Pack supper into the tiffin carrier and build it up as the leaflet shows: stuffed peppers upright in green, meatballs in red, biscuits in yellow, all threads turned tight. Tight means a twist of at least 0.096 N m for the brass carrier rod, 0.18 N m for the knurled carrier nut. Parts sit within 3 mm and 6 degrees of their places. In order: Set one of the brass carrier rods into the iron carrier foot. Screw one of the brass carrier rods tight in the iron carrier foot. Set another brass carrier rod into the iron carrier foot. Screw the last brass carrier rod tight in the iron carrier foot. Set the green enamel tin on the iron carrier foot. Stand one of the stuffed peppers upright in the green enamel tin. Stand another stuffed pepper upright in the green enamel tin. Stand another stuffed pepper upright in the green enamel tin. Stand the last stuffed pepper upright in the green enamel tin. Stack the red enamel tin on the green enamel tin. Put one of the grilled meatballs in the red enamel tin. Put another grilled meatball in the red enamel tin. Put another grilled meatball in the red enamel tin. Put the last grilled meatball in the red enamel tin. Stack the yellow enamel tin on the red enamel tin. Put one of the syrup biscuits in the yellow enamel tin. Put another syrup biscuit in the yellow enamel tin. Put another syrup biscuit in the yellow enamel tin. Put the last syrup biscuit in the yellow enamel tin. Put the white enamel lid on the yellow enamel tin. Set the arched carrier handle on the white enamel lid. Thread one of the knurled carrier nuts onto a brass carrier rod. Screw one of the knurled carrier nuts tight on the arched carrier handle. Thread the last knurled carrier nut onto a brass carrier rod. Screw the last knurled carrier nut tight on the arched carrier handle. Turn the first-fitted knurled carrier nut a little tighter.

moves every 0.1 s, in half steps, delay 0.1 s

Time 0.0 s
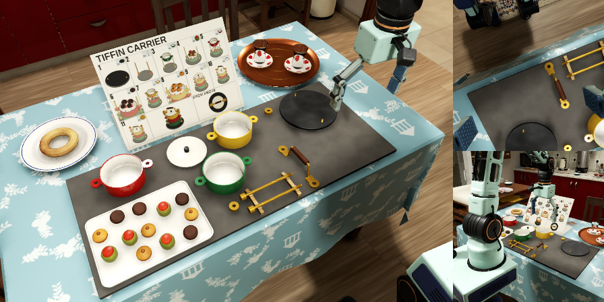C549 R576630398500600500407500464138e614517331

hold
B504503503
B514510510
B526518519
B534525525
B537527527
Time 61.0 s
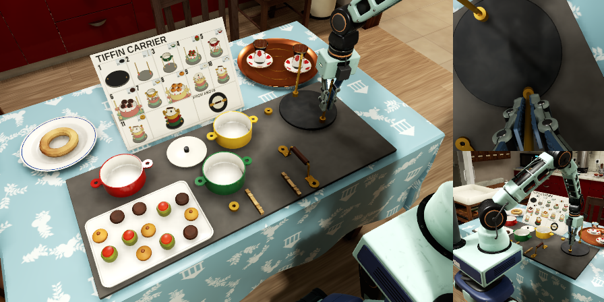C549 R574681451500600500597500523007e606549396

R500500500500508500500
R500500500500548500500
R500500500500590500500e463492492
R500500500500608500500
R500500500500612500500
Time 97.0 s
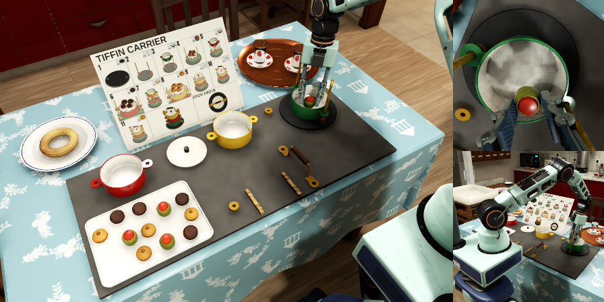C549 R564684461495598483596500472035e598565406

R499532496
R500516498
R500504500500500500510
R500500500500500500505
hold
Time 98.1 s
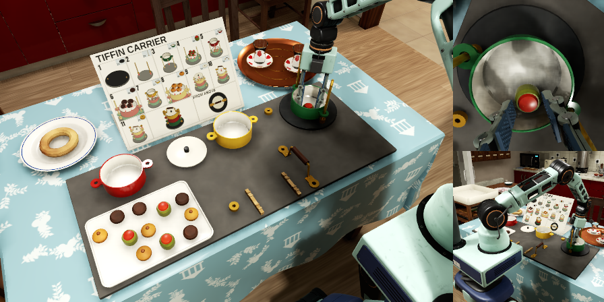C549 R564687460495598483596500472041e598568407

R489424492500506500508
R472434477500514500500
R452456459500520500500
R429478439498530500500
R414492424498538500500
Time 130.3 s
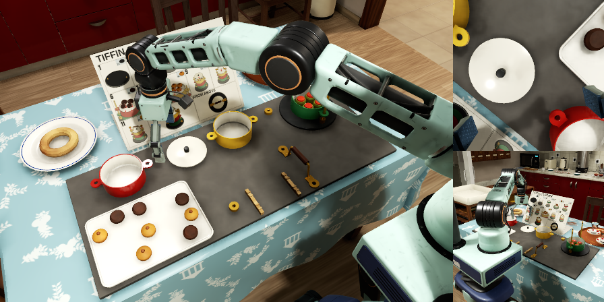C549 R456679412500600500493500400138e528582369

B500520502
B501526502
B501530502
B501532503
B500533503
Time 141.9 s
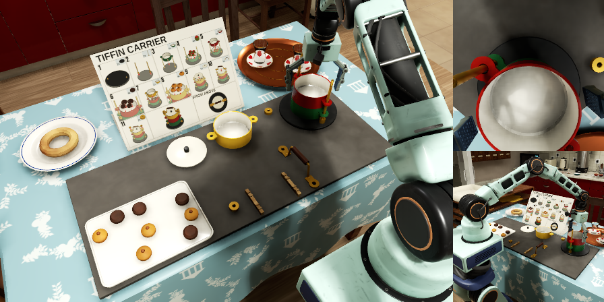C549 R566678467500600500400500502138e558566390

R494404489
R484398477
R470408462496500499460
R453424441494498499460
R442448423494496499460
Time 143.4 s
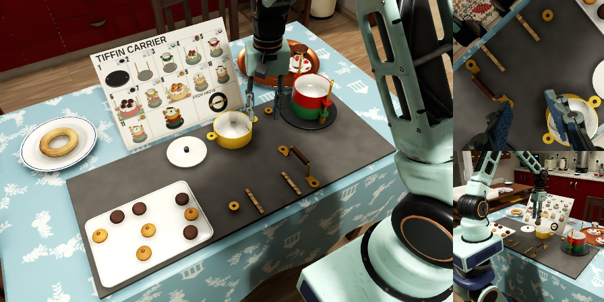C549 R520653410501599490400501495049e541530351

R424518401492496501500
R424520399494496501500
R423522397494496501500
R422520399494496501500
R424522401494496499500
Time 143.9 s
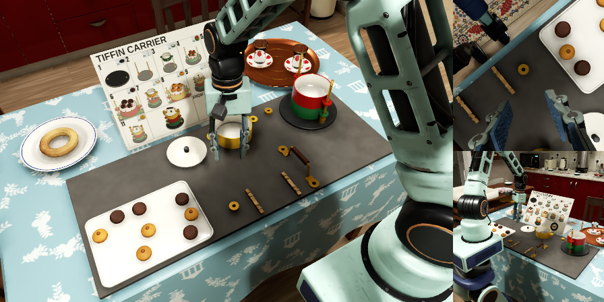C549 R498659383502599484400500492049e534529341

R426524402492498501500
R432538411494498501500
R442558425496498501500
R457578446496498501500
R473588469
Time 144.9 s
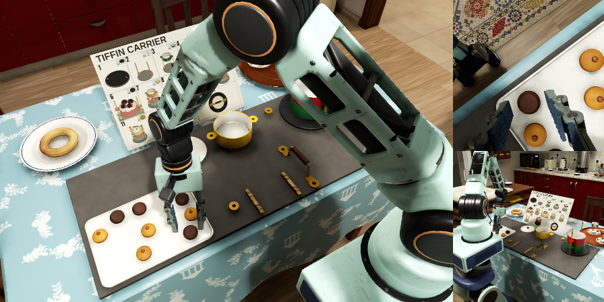C549 R475687353503597478401501489049e512545339

hold
R500504500
R502518500
R504534501
R502538500
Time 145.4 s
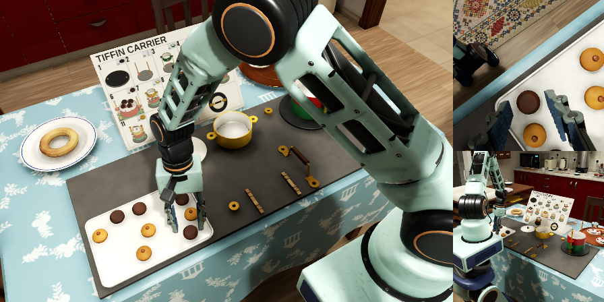C549 R475688353502598478401500489049e512546340

R502536500
R502522500
hold
R500500500
R500500500500500500484
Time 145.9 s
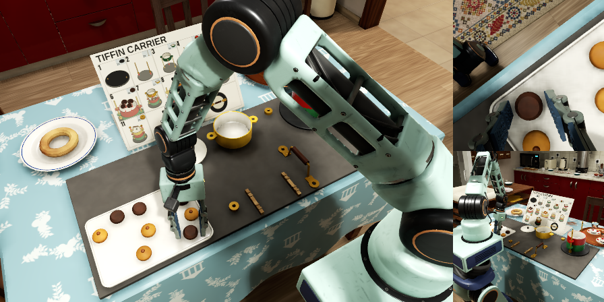C549 R476696353503597478401500489049e509551343

hold
hold
hold
hold
hold
R500478500
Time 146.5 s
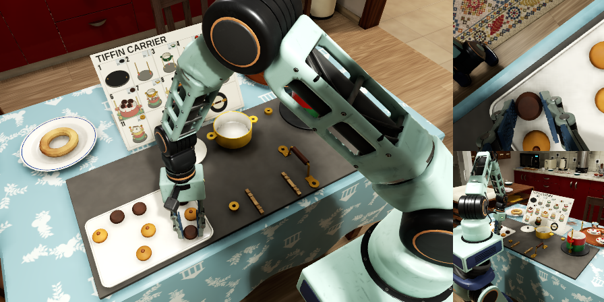C549 R476696353502597478401500489036e509551343

R500452500
R505424505
R514408515
R528410535498504500500
R545426557498506498500
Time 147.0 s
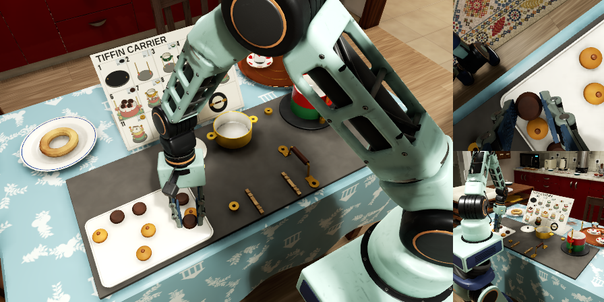C549 R477681355502598478401499489036e517541338

R560448575498508498500
R571468592500510500500
R578482599500510500500
R578486599500510498500
R576488599500510498500
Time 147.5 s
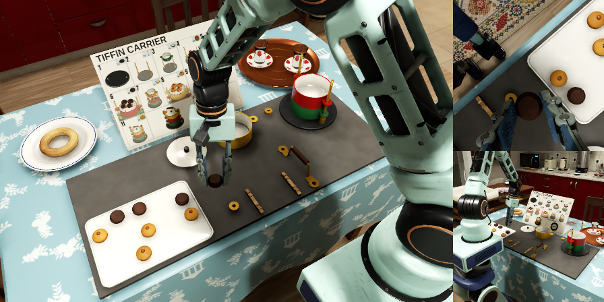C549 R492668373500597478400499496036e530533345

R578490601500510498500
R576490599500510500500
R578488599500512500500e521516542
R580488599502512500500e521520544
R576488599502510498500
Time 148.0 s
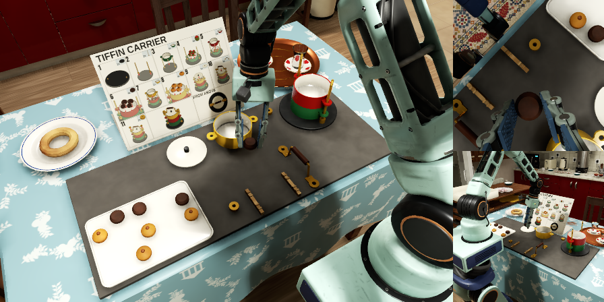C549 R516664403498597477400499507036e537536357

R576488599500510498500
R576488599500510500500
R578488599502510500500
R579488597502510500500
R576488599502510498500
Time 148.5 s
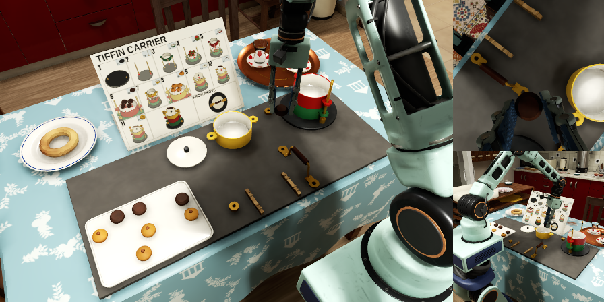C549 R536661427496597477401500516036e546545372

R574490598502510498500
R571492592502510500500
R566498585502510500500
R553518566502508500500
R533540544
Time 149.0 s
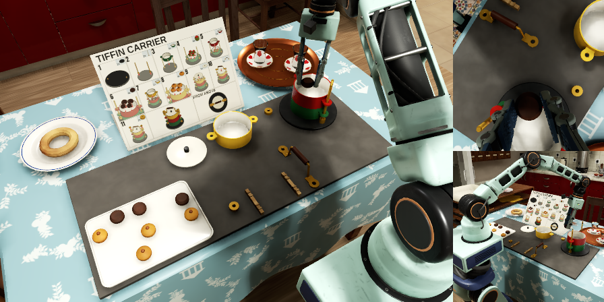C549 R559658455494597478404500526036e558561388

R516548523502502500500
R505548509
R500530502
hold
hold
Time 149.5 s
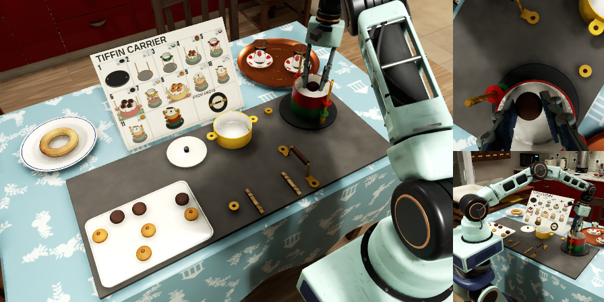C549 R564669461493597478404500528036e562572394

hold
R500516500
R498534500
R498544498
R498542498
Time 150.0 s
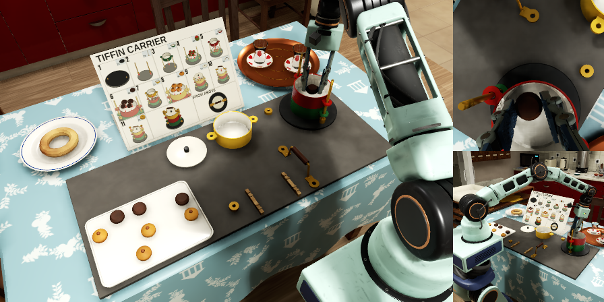C549 R564672461493597478404500528036e562573394

R498538498
R498530498
R498518498
R500506500500500500510
R500500500500500500505
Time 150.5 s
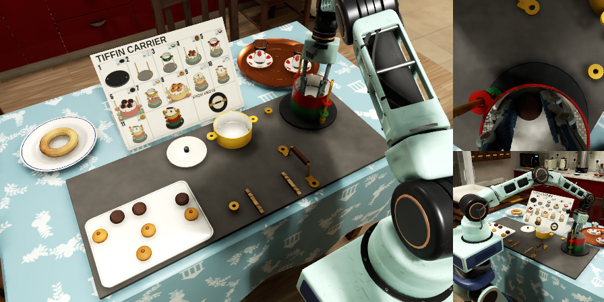C549 R564681461493597478404500528036e562577395

hold
hold
hold
hold
R500478500
R500456502
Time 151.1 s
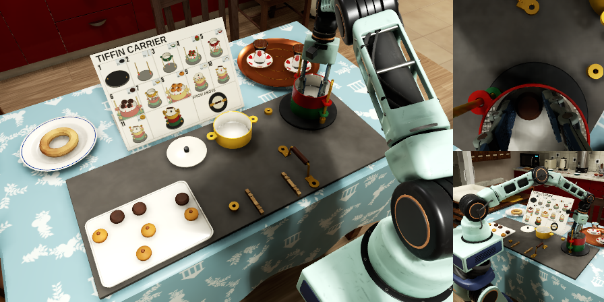C549 R564681461493597479404499528041e562577395

R500436502
R498428502
R487430492500494500500
R471440479502488500508
R448464460506482503500e461436459
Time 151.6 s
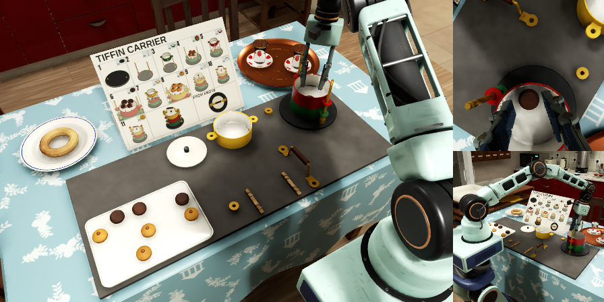C549 R563667461493598479404499528041e561568392

R424482444508476503500
R410496432508472503500
R403502426510468504500
R404506424510466504500
R404506424510468504500
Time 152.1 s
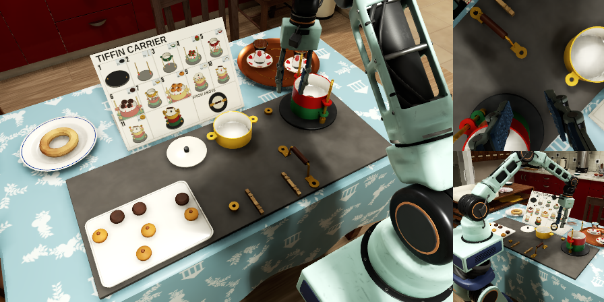C549 R541660445494599485400495503049e549550378

R402504424509468506500
R402504424509466506500
R404504424509468506500
R400506424509468506500
R402504424509468506500
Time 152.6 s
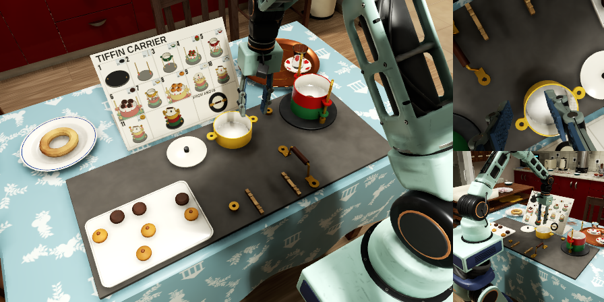C549 R514662425494600494405492471049e541539362

R405504427510468504500
R400504424509466506500
R400504424509466506500
R404506424509468506500
R402506424509468506500
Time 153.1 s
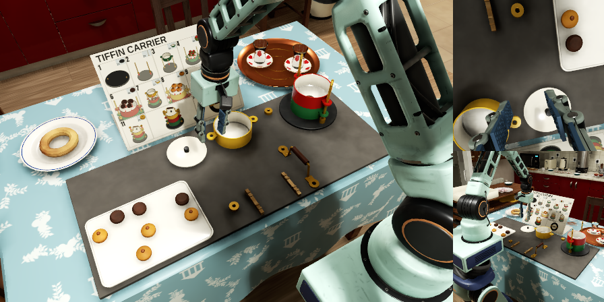C549 R486663404490600501419492442049e533535351

R402504422509468506500e461504457
R402504424511468506500e461508457
R402506424511468506500
R405510427509468506500
R414528434507470505500
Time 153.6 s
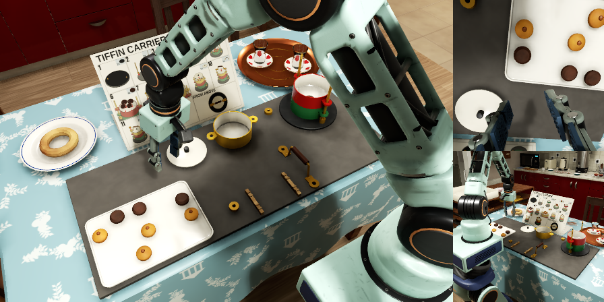C549 R461664386485599506438496421049e522537340

R428548445508476503500
R450570461506484503500
R470584474504490503500
R486576489
R496554499500498502500
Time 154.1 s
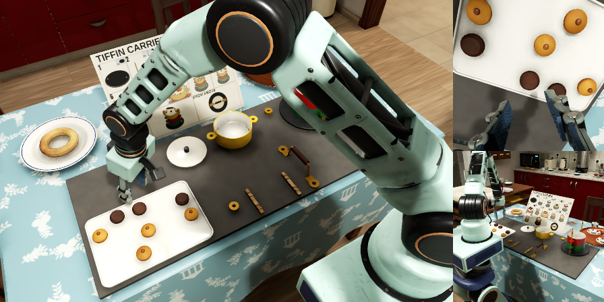C549 R441680371481598509458500409049e509548337

R502526502
hold
hold
R500500500
R500504500
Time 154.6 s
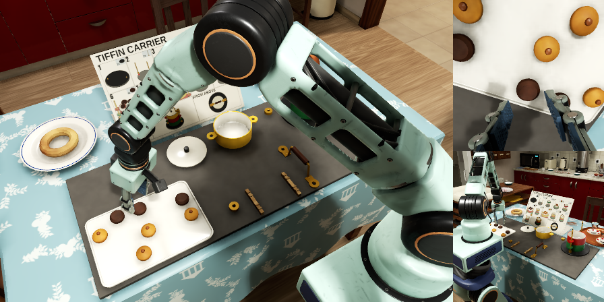C549 R441687370480598509459500409049e507552339

R498518500
R496534499
R496540499
R500538498
R500522498502500502500
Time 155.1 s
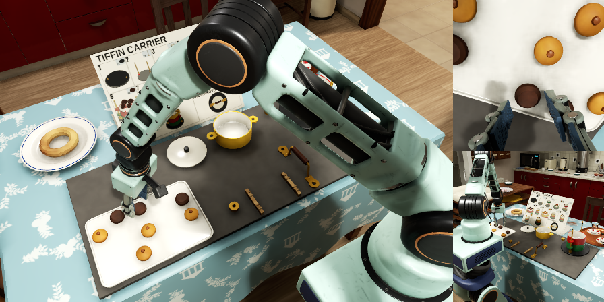C549 R440693370480598509459500409049e504556340

hold
hold
hold
R500500500500500500484
hold
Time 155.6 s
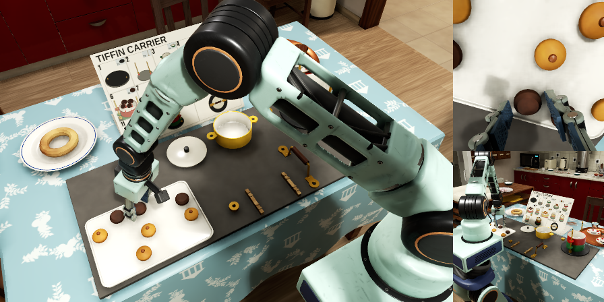C549 R440696370479597510459500409049e503558340

hold
hold
hold
hold
R500478500
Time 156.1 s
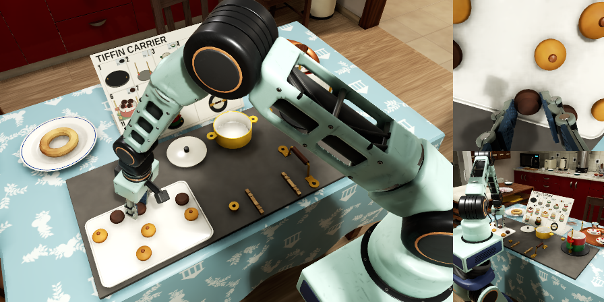C549 R440696370479597510459500409036e503558340

R502452502
R507424505
R516410513
R535412531
R555428546498498498500
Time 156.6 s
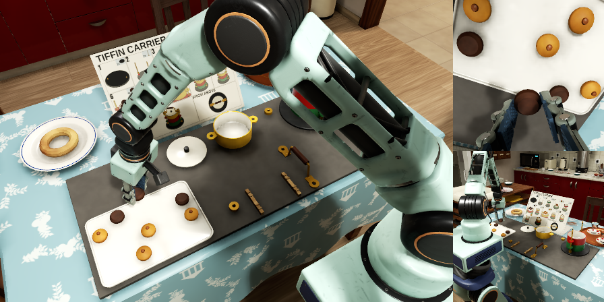C549 R443678372479597510459500409036e510547338

R574450564
R588470576500498500500
R593482581500496500500
R597486584
R597490582498496498500
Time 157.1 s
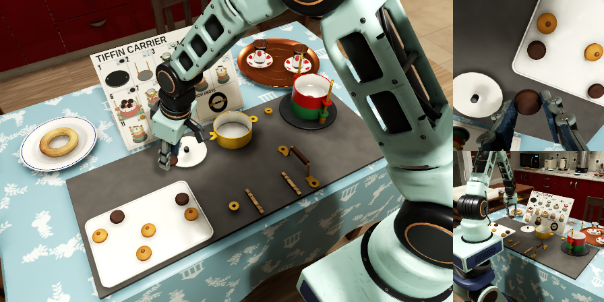C549 R466667391479597509462500408036e528536347

R597490582
R595490582500498500500e555492536
R597488584500498500500
R595488582500496498500
R595490582
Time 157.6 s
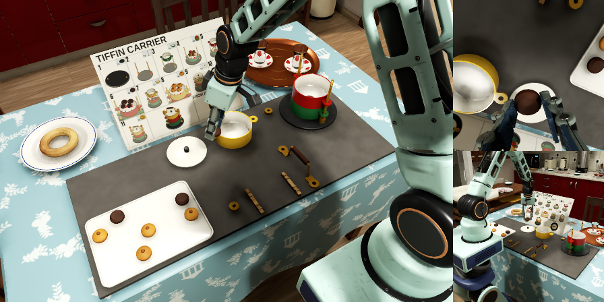C549 R493664413479597508464500407036e545533358

R597490582500498498500
R595490582500496500500
R595488582
R595488582502498498500
R593488581502496498500
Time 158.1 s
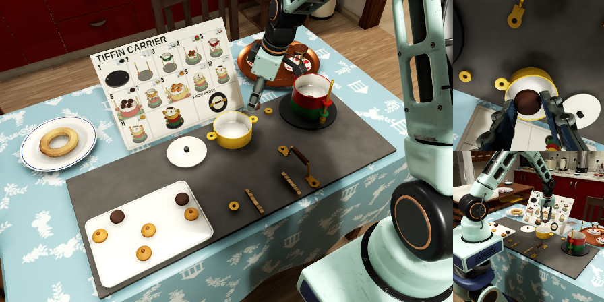C549 R520661436478597507467499406036e561536368

R595490582
R595490582500498500500
R595490582500498500500
R590492577502496500500
R583498571
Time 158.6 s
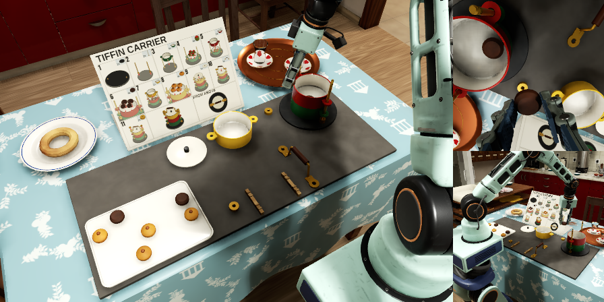C549 R547658458478597506470500405036e574543377

R562518553
R540538537500500498500
R521548520
R509546508
R502528500
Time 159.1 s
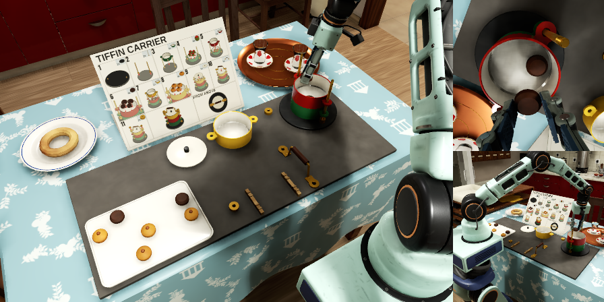C549 R560666468478597506471499404036e581555386

hold
hold
hold
R498518502
R496534501
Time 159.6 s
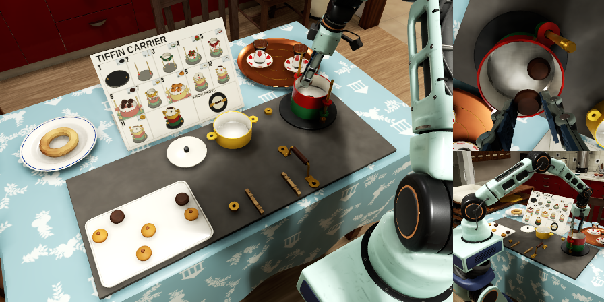C549 R560669468479597507471500404036e581557387

R495544503
R495542503
R496538501
R496530501
R498516500
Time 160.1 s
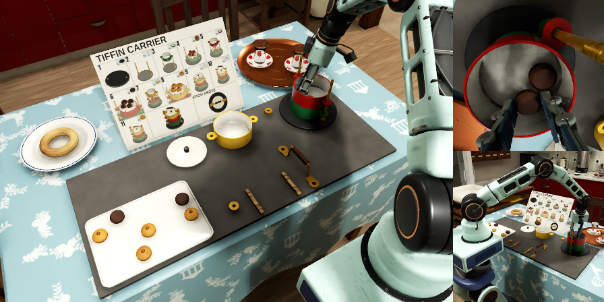C549 R559680469479597506471500404036e581563390

R500506500500498500510
R500500500500498500505
R500500500
hold
hold
hold
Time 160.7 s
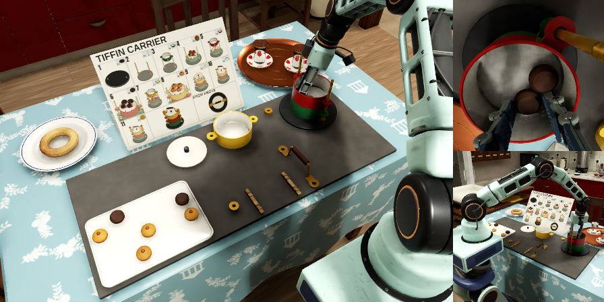C549 R559681469479597506472500404041e581564391

R502478500
R502456498
R503434496
R501426494500502500500
R490428488498506500500
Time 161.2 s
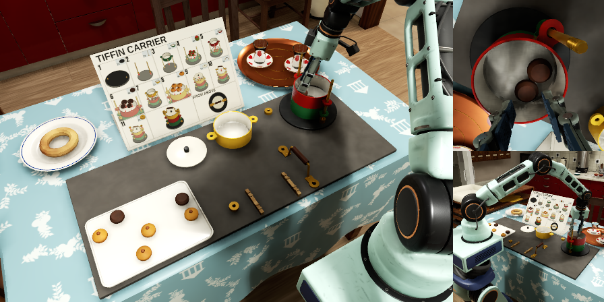C549 R559670468479597507472501404041e581559388

R472442475496508499508
R447462456494514497500
R425484438493520495500
R411498430493524493500
R406504425491526494500
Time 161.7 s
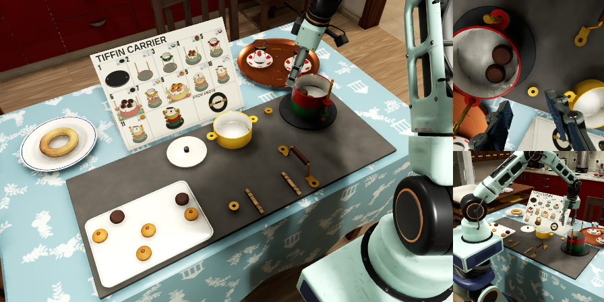C549 R548659459481598506461498408049e574546380

R404504422491526494500e427474463
R402504422491526494500
R400504420491526494500
R404506422491526494500
R402504422491528494500
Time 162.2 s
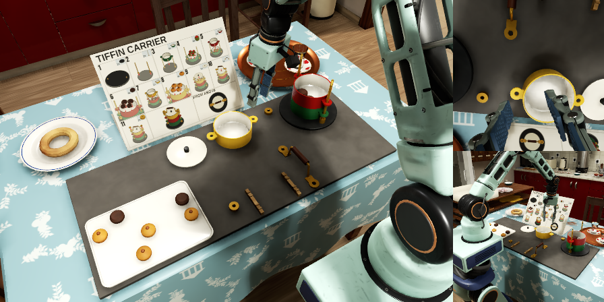C549 R521661438488599502439494421049e554539370

R404504422491528494500
R402504422491526494500
R404506422491526494500
R404506422491526494500
R400504422491526494500
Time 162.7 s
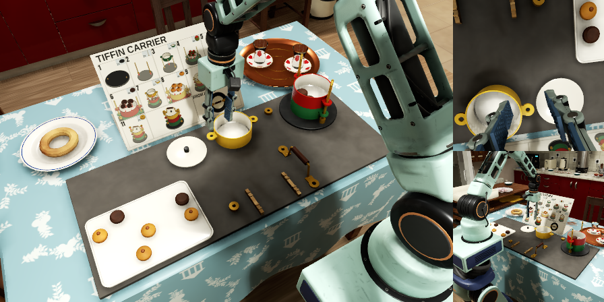C549 R491662415494600495419493442049e537539361

R402504422491528494500
R400504420491528494500
R404504422491526494500
R404504422490526496500
R402504422490528496500
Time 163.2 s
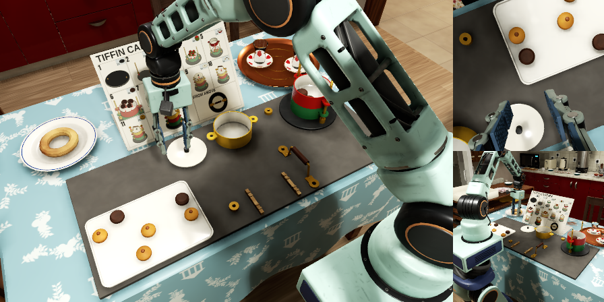C549 R463663394498599488406494466049e521545353

R404504422493526495500
R400506420493526495500
R404512424491526494500
R414528432492524497500
R427546443494520499500
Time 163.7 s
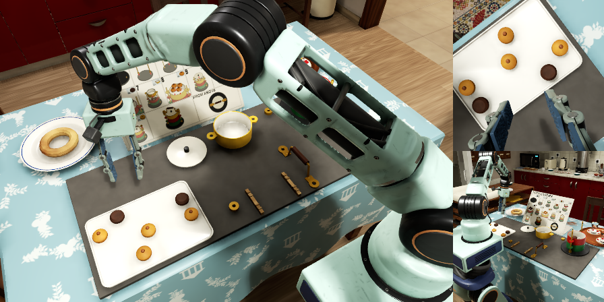C549 R436665373501598481400499491049e506558346

R448568459494514499500
R468586476496510499500
R485578491
R494556497
R500526502
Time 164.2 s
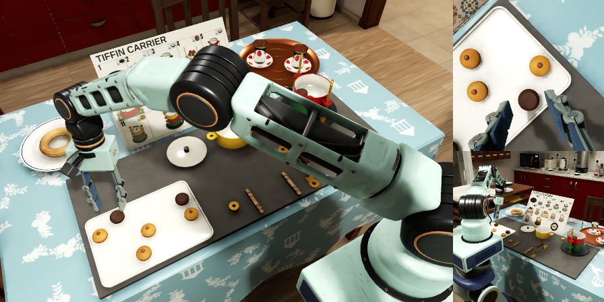C549 R426684365501597477400501501049e496577345

R500508502
hold
hold
R504518499
R506536499
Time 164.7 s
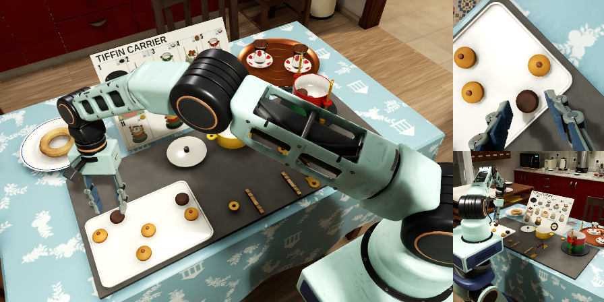C549 R425687365500597478400500501049e496578345

R504544499
R502540498
R502522498
R500506500
hold
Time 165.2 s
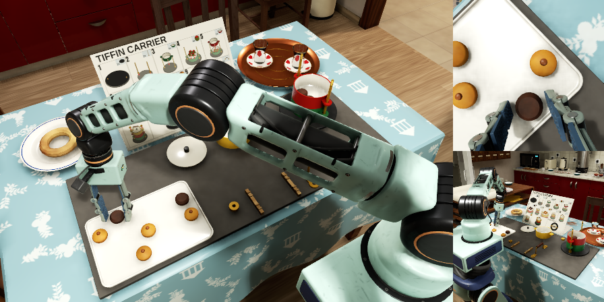C549 R427696365500597477400500501049e495583346

hold
R500500500500500500484
hold
hold
hold
hold
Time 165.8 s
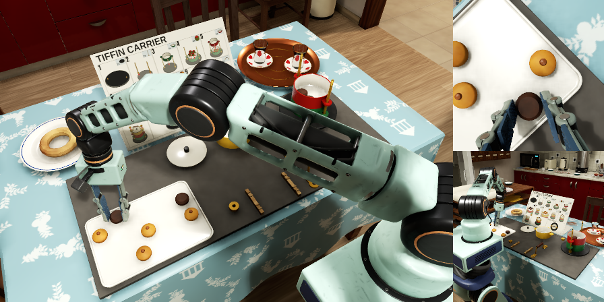C549 R426696365500597478400500501037e495583346

hold
R502478500
R502450500
R509420506500498500500
R520406514500494500500
